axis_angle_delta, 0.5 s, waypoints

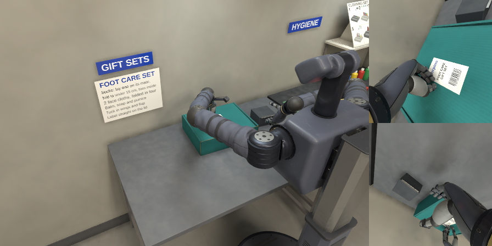R 494 -223 986, 97 -6 -22, -22 1 -98, 79, tips 15 0 125, 21 94 126, 4 94 126, -13 94 122, -27 96 107. L 679 54 918, -10 9 -99, -75 65 13, 7, tips 15 -36 124, 21 -57 125, 4 -59 126, -12 -58 122, -28 -60 109. Base. Camera -423 731 1809, 74 -33 -58, -43 -90 -3

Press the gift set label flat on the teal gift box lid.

right position: 0.1 0.0 -0.1; rotation: 0.04 1.00 0.05 0.1; gripper: 7.9; thumb: 0.0 0.0 0.0; index: 0.0 0.0 0.0; middle: 0.0 0.0 0.0; ring: 0.0 0.0 0.0; little: 0.0 0.0 0.0
left position: 2.7 -0.1 -0.3; rotation: 0.94 0.20 0.29 0.3; gripper: 1.2; thumb: 0.0 0.0 0.0; index: 0.1 -1.0 0.2; middle: 0.0 -0.2 0.1; ring: 0.0 -0.1 0.0; little: 0.0 -0.1 0.0
base: 0.0 0.0 0.0
